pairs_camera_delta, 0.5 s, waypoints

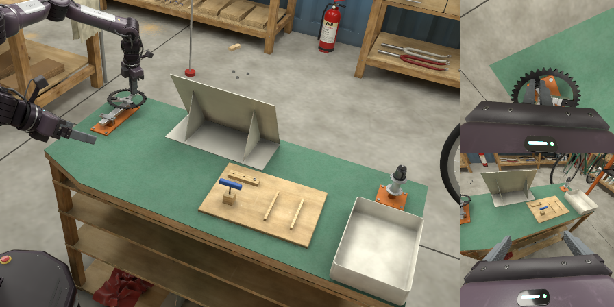R -381 -54 1225, 62 23 75, 68 31 -66, 110. L -412 -269 2077, -7 79 61, 61 53 -60, 9. Base. Camera 1992, 7 -79 -61

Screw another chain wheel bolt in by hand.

R: position x=+0 y=+0 z=+0 | L: position x=+0 y=+0 z=+0 rotation rx=-4.7 ry=+48.0 rz=+37.2 grip=-3 | base forward=+0 left=+0 turn_left=+0.0
